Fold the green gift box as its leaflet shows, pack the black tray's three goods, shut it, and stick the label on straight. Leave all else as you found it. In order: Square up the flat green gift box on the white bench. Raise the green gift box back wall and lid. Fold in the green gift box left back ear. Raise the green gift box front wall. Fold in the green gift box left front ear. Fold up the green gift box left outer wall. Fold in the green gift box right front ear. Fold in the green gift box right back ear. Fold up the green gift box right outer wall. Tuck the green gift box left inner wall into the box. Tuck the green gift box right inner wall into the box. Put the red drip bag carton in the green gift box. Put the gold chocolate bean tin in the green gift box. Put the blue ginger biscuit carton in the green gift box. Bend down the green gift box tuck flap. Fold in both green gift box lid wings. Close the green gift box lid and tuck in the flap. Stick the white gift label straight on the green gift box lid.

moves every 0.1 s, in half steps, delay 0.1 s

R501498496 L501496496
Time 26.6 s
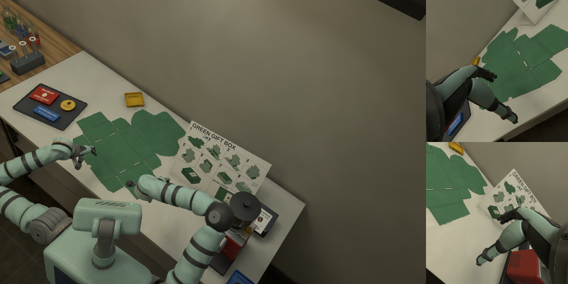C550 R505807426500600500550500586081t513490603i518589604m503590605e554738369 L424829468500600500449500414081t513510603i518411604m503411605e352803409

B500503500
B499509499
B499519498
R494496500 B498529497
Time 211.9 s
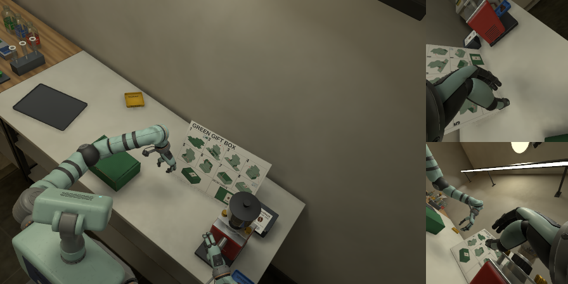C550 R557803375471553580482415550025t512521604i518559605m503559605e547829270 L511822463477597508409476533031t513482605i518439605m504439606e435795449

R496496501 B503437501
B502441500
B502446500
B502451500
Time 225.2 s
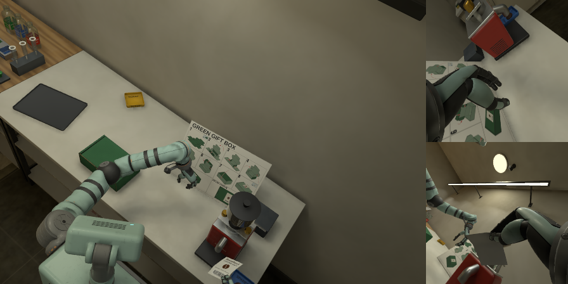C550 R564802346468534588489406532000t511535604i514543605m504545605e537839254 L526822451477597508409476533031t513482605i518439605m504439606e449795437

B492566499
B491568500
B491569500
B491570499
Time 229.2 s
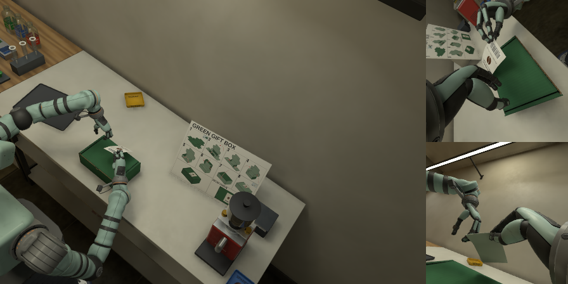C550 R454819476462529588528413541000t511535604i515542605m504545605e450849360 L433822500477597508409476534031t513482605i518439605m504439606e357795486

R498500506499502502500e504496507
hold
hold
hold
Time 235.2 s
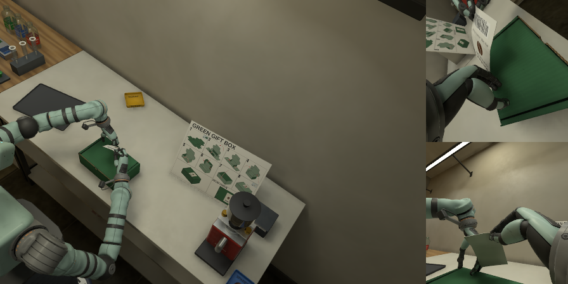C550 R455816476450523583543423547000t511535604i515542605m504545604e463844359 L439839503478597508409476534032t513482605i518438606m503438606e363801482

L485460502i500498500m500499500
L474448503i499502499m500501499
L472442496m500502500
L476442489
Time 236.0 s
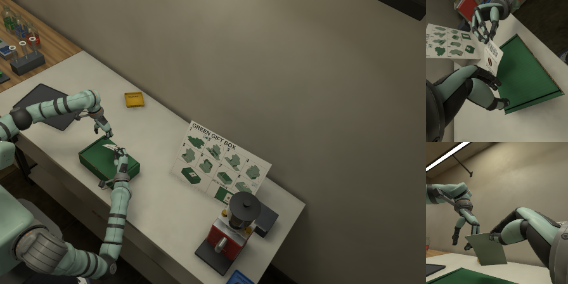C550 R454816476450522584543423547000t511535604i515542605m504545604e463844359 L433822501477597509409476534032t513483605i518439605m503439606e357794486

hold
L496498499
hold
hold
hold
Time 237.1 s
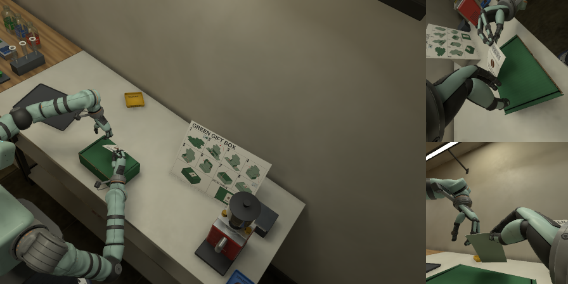C550 R453819475458524588548424543000t511535604i515542605m504545604e471839355 L433822501477597508409476534032t513483605i518439605m503439606e356794486

R491522489
R484522483 L499498498
R483522480t504516493m500497498 L506502487
R485524481 L513508477500502500500
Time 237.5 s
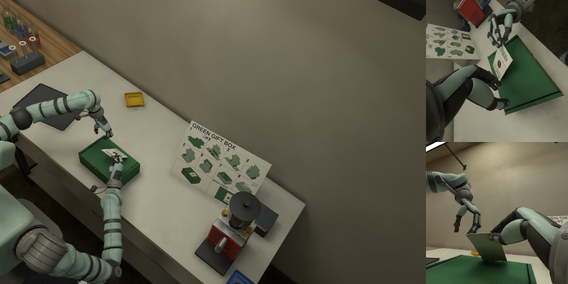C550 R450826472460525588549425543000t511535604i515542605m504545604e467842351 L434822500477597508409476534032t513483605i518439605m503439606e357795486

R486528483498500501500 L522514467
R486532483497500503500 L526518460
R489532486494500505500 L527520458
R492528491492500506500 L527520458500502500500
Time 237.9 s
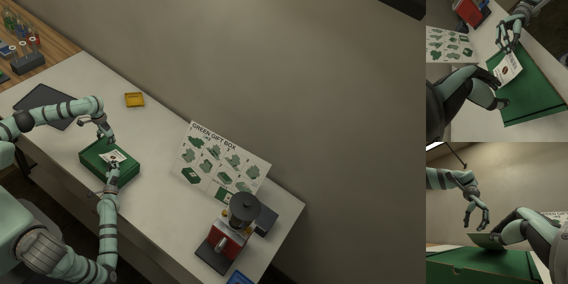C550 R448833468460525588551426545000t511535604i515542605m504545604e465844347 L439826493477597509409476535032t513483605i518439605m503439606e361797484

R493522494494500505500 L524522461
R495514494497500503500 L520524466
R497508497498500501500 L513522477
L506518487
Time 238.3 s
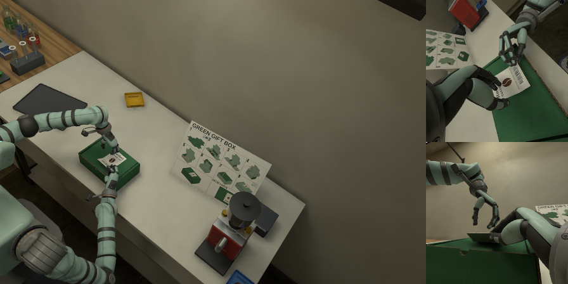C550 R447838467459527587553430547000t511535604i515542605m504545604e464844346 L444832486477597509410475536032t513483605i518439605m503439606e364800481

R496498499 L502510494
hold
L496498499
hold
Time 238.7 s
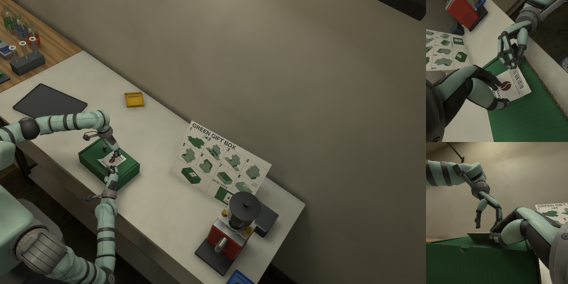C550 R447839467459528587553430548000t511535604i515542605m504545604e463844346 L445834485477597509410475536032t513483605i518439605m503439606e365801480

L498498499501502498500
L499510498501508498500
L499522496500512500500
L499522498500510500500
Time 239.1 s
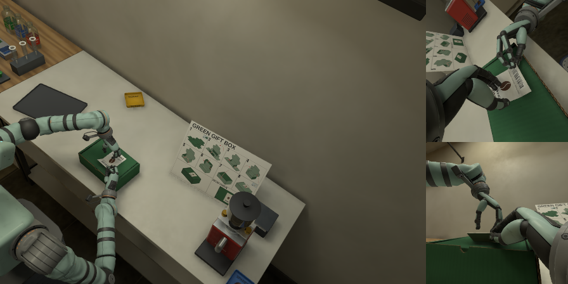C550 R447839467459528587553430548000t511535604i515542605m504545604e464844346 L445837484478597510411476539032t513483605i518439605m503439606e365803479

L499518498
L497512497
L497510497
L496510499
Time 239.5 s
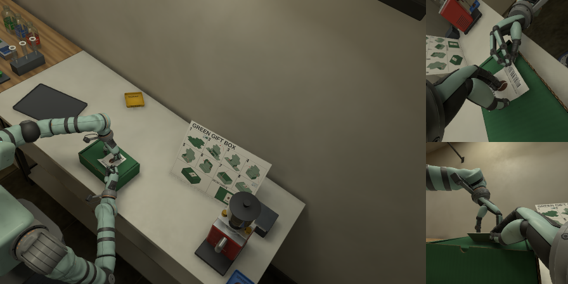C550 R447839467459528587553430548000t511535604i515542605m504545604e464844346 L445840484479597510412477542030t513483605i517440605m503440605e365804479

hold
Lm501497501
Li501497501
Rt504513495i502490496m500498499 Lm501496501
Rt501504499i501497499m500499500
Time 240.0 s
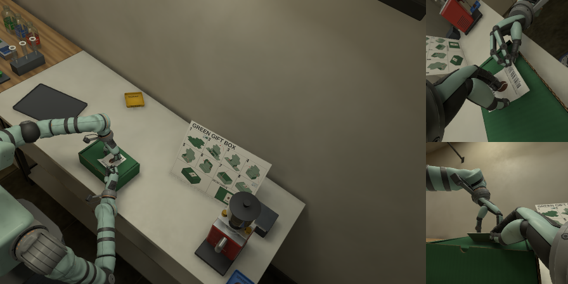C550 R447839467459528587553430548000t511535604i516542605m503545604e464844346 L446840484480597510412477542029t513483605i517441605m504441605e365804479

Rt500499500i499501500m500501500 Li501496502m500495501
Rt500499500i498502501m500501500
Rt500499500i499503501m500502500 Li501495501
Rt501498500i499504501m500503500 Li501494501m499496501
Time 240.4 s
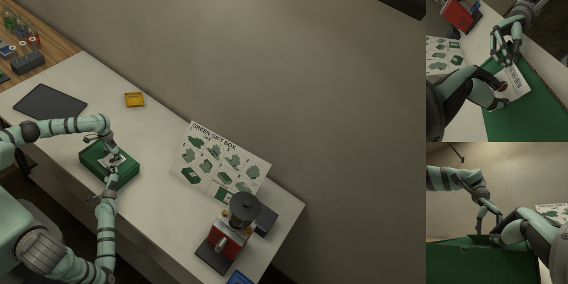C550 R447839467459528587553430548000t510533604i515542605m503546604e464844346 L446840484480597510412477542030t513483605i517441605m504439605e365804479

Rt501494500i499507500m500506500
Rt502492500i500511501m500506501 Li501494501
Rt503492500i502508500m500503501
Rt504494499i502505499 Li501493501
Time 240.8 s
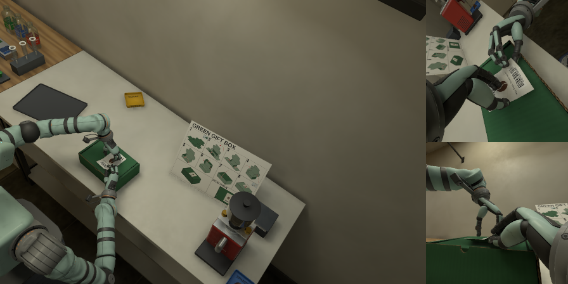C550 R447839467459528587553430548012t510527604i515551606m503552605e464844347 L446840484480597510412477542030t513483605i518441605m503439605e365804479

Ri502501499 Lm500497502
Rt505497500
Ri501500500m500501500 Li501492501
R499496498
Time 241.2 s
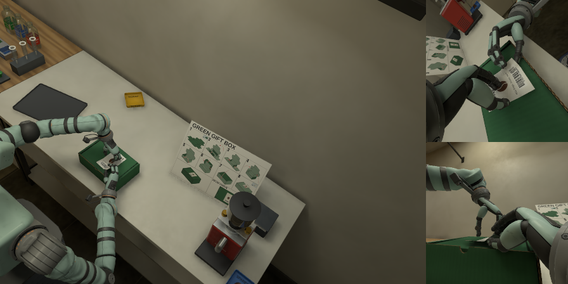C550 R447839467459528587553430547016t512524603i517553605m503552605e464844347 L446840484480597510412477542030t513483605i518441605m504439605e365804479

R499494498t502502500i500497499m500498499
R500490500t502510498i500493498m500495498
R500490500t502516496i500490497m500493498 Li501491501
R497492497t501511497i500494498m500496499
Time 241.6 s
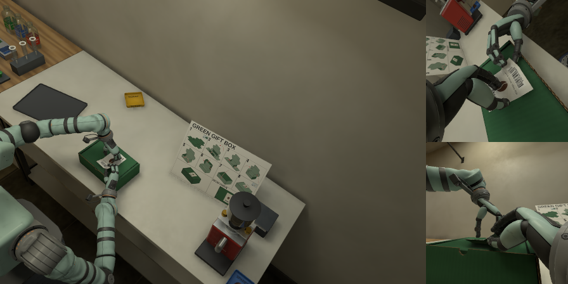C550 R447838468459528587553430548004t512531603i517547604m503549604e463845347 L446840484480597510412477542031t513483605i518440605m504439605e365804479

R493492494t500495502i500506502m500504501 Li501491501
R491492487t501491503
R489492482t503490503 Li501490501m499497502
R483494480
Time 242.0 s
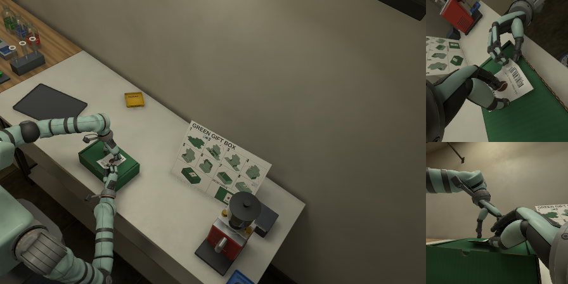C550 R446837466459528587553430548014t508525605i517552605m503552605e460846345 L446840484480597510412477542031t513483605i518440605m504439605e365804479

R480492477t507497501 Li500490501m499497502
R480492475t506499500
R484494483t501502499
R492498491t499503499
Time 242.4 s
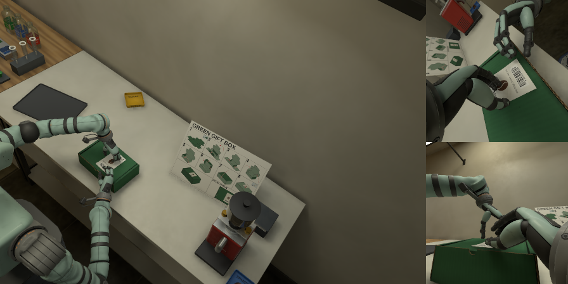C550 R442836461459528587553430547017t514523605i517553606m503552605e459847342 L445840484480597510412477542032t513483605i518439605m503439605e365804479

hold
Li499492501
Lm500498502
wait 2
R499498502 Lm501497501
R501498504
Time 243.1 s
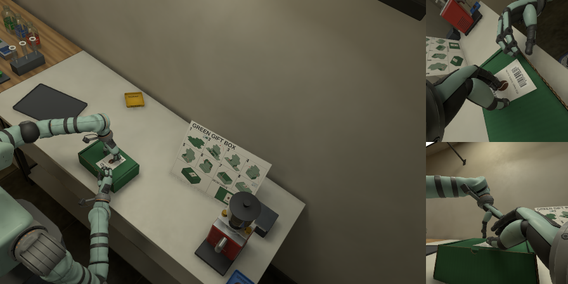C550 R442836461459528587553430547014t513526604i517553606m503552605e459847341 L446839484480597510412477542031t513483605i518438606m503439606e365804479

hold
hold
Li500493500
Li500494500m500497500
R501492490499500496500t500494500i500506500m500506500 L495504503
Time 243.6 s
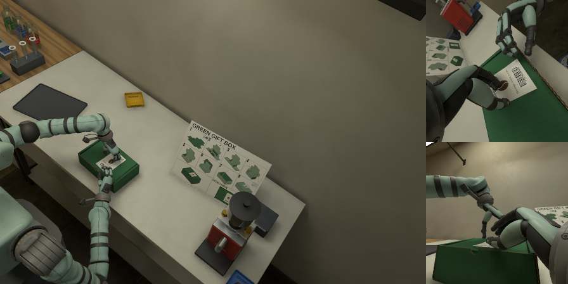C550 R442836461459528587553430547014t513526604i517553606m503552605e459847341 L445840484480597510412478542032t513483605i518438605m504439605e365804479

R503484470500500487500t500489500i500512500m500512500 L495492503
R522476452498500472500t500484500i500516500m500516500 L494486519501498502500i499496501
R552474442496498451500t500483500i500517500m500517500 L491486545502496501500i499500500m500501500
R574474439495498438500 L488496547500494500500i500505500m500502500
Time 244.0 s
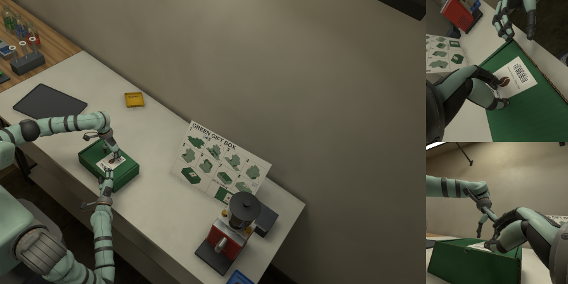C550 R448833452466538586536421549044t513511605i517568606m503568605e471838332 L444838489479597510412476541036t513483605i517433606m504436606e365802480

R579474438496498436500m500506500e534448433 L493512525i501506500
R572474446497498441500e467508442 L496516505i501505500
R561480455496500449500e438538463 L496514501502500501500
R543488469498500466500 L493514502
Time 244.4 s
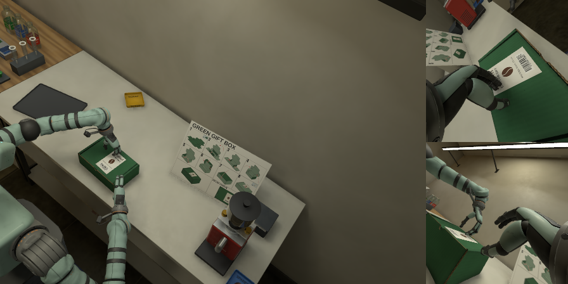C550 R465828440486552584499415552057t513505604i517574606m503574605e470835319 L444839492479597509411477539031t513483605i518439605m504439605e365802480

R518496489498500485500 Li500501500
L493508502
R497498503 L493496502m500499500
L501488496
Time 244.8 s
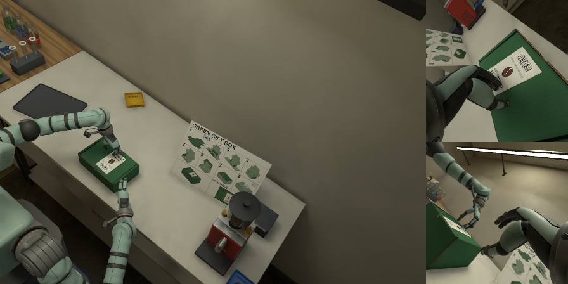C550 R468828438489553584493415553057t513504604i517574606m503574605e468835318 L444839492479597509411477539031t513483605i518439605m504439605e365802480

L523486480
L529494471
L516510482i500499500
L502516494
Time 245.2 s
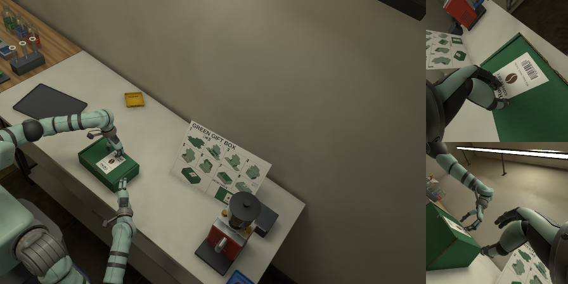C550 R468828438489553584493415553057t513504604i517574606m503574605e468835318 L449839489478597510411476539031t513483605i518440605m504439605e369801478

L496512501
L495512503
hold
L493506502i500497501
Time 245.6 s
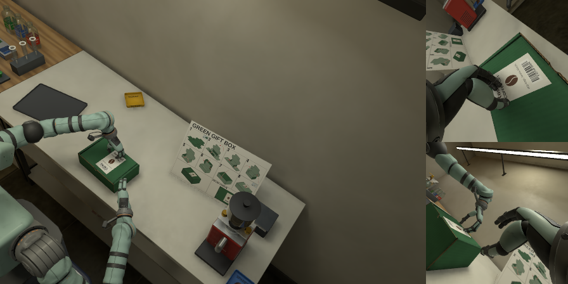C550 R468828438489553584493415553057t513504604i517574606m503574605e468835318 L449840488479597509411477539029t513483605i518441605m504441604e369802477

L493494502i500496501
L504486495m500498501
L521484479
L525494472i501500500
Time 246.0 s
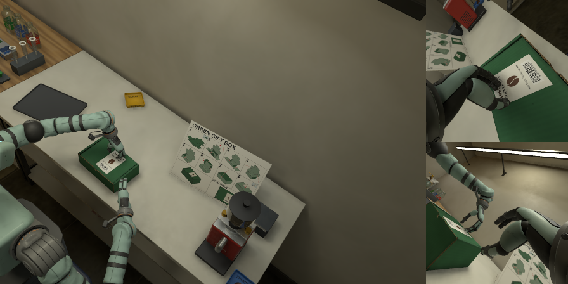C550 R468828439489553584493415553057t513504604i517574606m503574605e468835318 L451838487478597509411476539032t513483605i518438605m504438605e371800477

L514510481i500501500
L502516492m500501500
L496512499
L495512503m500499500
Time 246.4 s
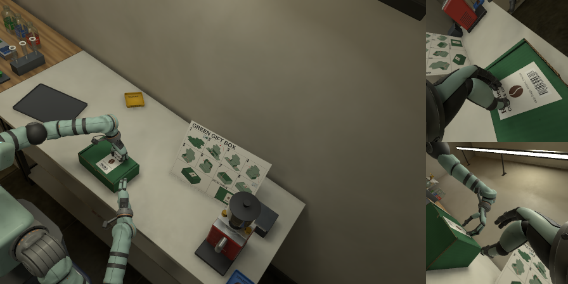C550 R468828438489553584493415553057t513504604i517574606m503574605e468835318 L454840484479597510411477539030t513483605i517441605m503440605e373801475

hold
L493506504i501497501
L493494504m500497501
L484486491i501497501
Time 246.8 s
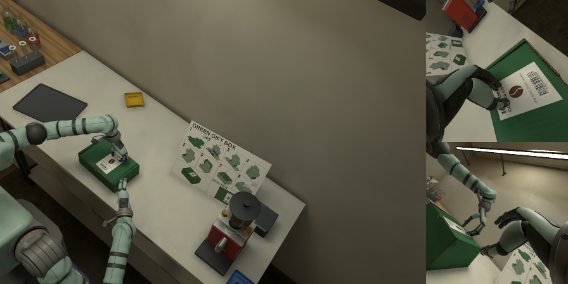C550 R468828438489553584493415553057t513504604i517574606m503574605e468835318 L454839484479597509411477539031t513483605i518440605m503439605e373801475

L465484463m500499500
L458494452i499500500m500501500
L471510471m500501500
L490518491i500501500
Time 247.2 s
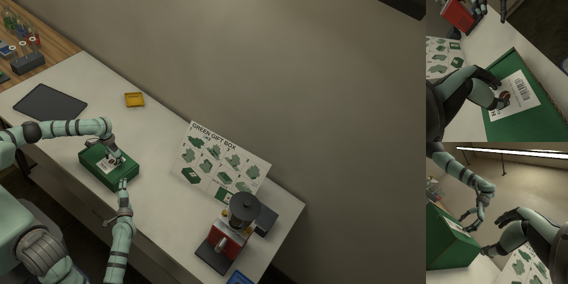C550 R468828438489553584493415553057t513504604i517574606m503574605e468835318 L447839478479597510411476539032t513483605i517438606m503439605e366805478

L498514499
L498510501
hold
L495504503m500498500
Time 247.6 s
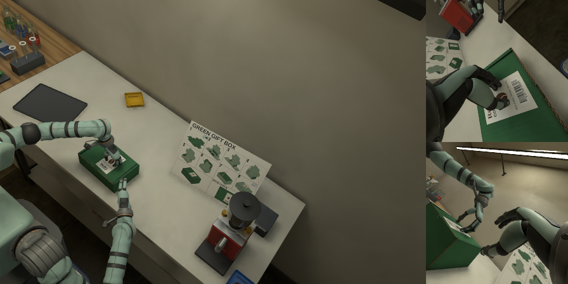C550 R468828438489553584493415553057t513504604i517574606m503574605e468835318 L448840477479597509411477539029t513483605i517441605m504441605e366805477

L493492502i501497501
L484484489i500496501m500498501
L466484461i500498500e475514507
L458496452i500500499
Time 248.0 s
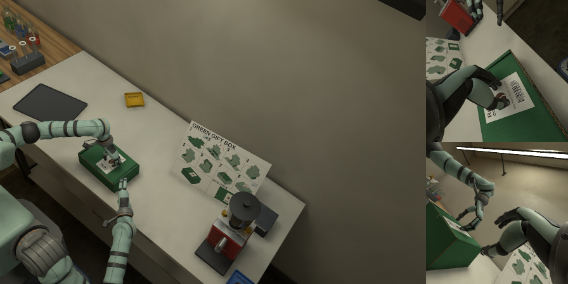C550 R468828439489553584493415553057t513504604i517574606m503574605e468835318 L445838474478597510411476539032t513483605i518438606m503438606e363806479

L473510471m500501500
L492514493i500501500
L500508500
hold
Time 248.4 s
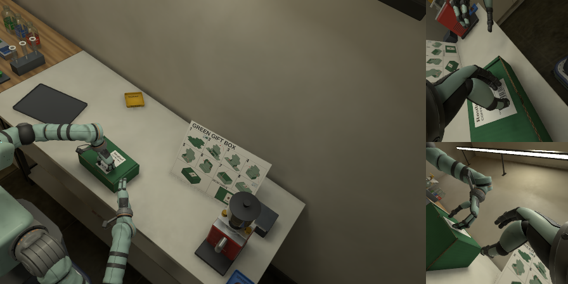C550 R468828438489553584493415553057t513504604i517574606m503574605e468835318 L442840470479597510411477539030t513483605i518440605m504440605e361809479

hold
Lm500498500
Li499498500
Lm500497500
R496498499 Li499497500
hold
Li500497501
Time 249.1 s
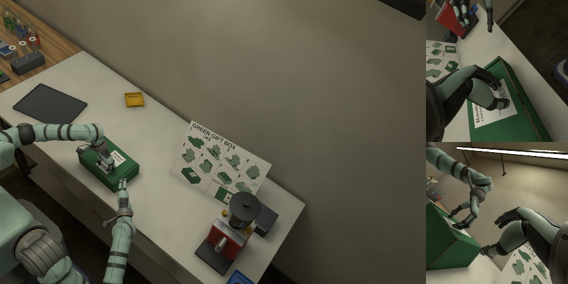C550 R468828438489553584493415553057t513504604i517574606m503574605e468835318 L442840470479597509411477540030t513483605i517440605m504439605e361809479

R498496501 L498502501
Li500497501m500498501
hold
L498504501i500496501
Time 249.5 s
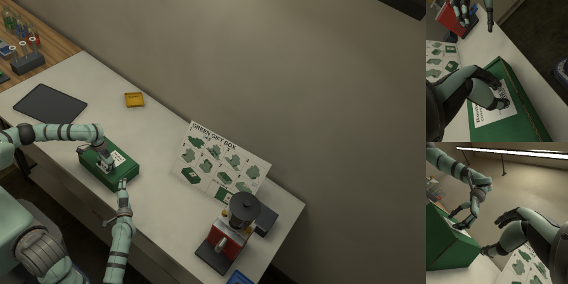C550 R468828438489553584493415553057t513504604i517574606m503574605e468835318 L442840470479597509411477540030t513483605i517441605m504439605e361809479

L497508503
hold
L497506503i501495501
L497496503i501494501
L494486505
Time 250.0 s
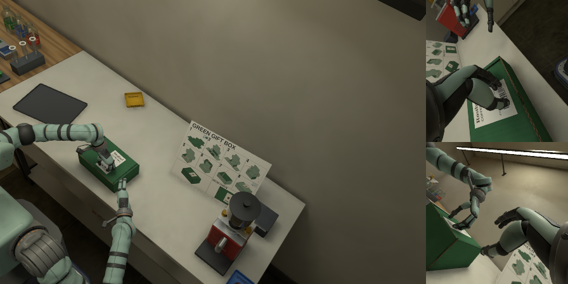C550 R468828438489553584493415553057t513504604i517574606m503574605e468835318 L442840470479597509411477540031t513483605i518439606m504438605e361809479

L480482513
L464488523i500501500m500501500
L470502518i499503500
L486514506
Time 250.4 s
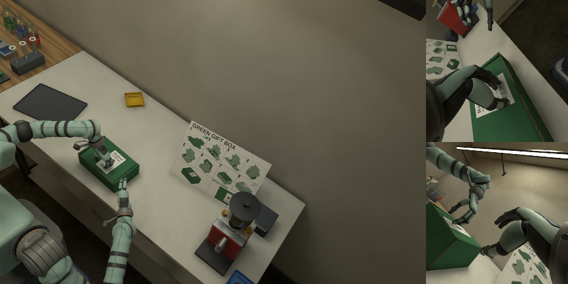C550 R468828438489553584493415553057t513504604i517574606m503574605e468835318 L437839474478597510411476539033t513483605i518437606m504438606e356808481

L496516501
L498510499i500501500
L498510501i501500500
L495508503i501499500
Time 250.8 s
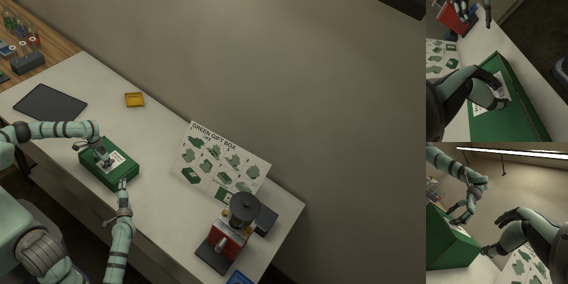C550 R468828438489553584493415553057t513504604i517574606m503574605e468835318 L437840474479597509411477539030t513483605i517441605m504440605e356809481

L495498503i501498500
L493486504
L479482515
L465488525
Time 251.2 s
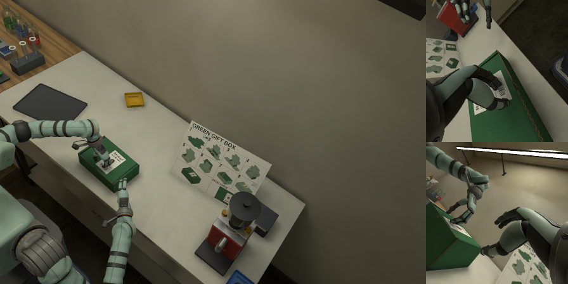C550 R468828438489553584493415553057t513504604i517574606m503574605e468835318 L436839475478597510411476539031t513483605i518439605m504439605e356808481

L471502521
L487516509
L498516501
L501510498
